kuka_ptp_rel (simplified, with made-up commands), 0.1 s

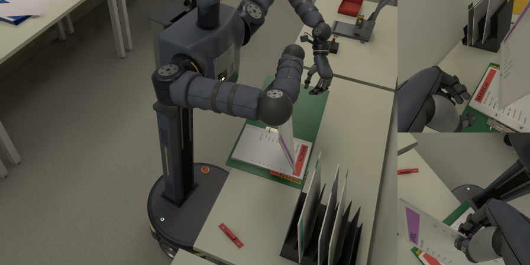R joints 101 -1 -95 109 -71 95 82, 329 38 1052, 45 3 -89, -77 -50 -40, 0, tips 15 39 124, 21 53 125, 4 52 124, -12 51 121, -27 51 108. L joints 59 102 -79 129 113 -37 -10, 342 302 996, -20 -33 -92, -88 47 2, 21, tips 15 -29 125, 21 -65 125, 4 -65 125, -13 -65 122, -27 -67 109. Torso joints 747. Base. Camera 650 -904 1990, -39 56 -73, 82 58 0

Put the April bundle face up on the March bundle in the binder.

R: PTP_REL {A1 0.10, A2 1.47, A3 0.37, A4 1.67, A5 -2.77, A6 -0.66, A7 -4.62}
R: GRIP(0.4)
L: PTP_REL {A1 -1.86, A2 0.59, A3 -1.59, A4 0.12, A5 -2.48, A6 2.42, A7 1.37}
L: GRIP(21.1)
